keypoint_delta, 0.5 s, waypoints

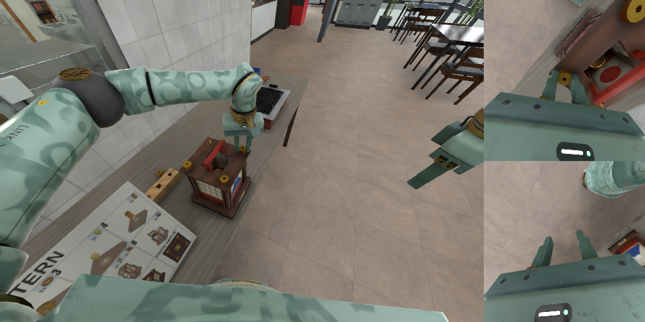R 390 286 194, 1 100 1, -90 1 -43, 46. L 3 385 379, -1 100 -1, -100 -1 -9, 24. Base. Camera 1417, 0 77 64, 100 0 0

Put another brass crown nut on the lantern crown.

R500500500 L499500499513501524489501476 B500500500
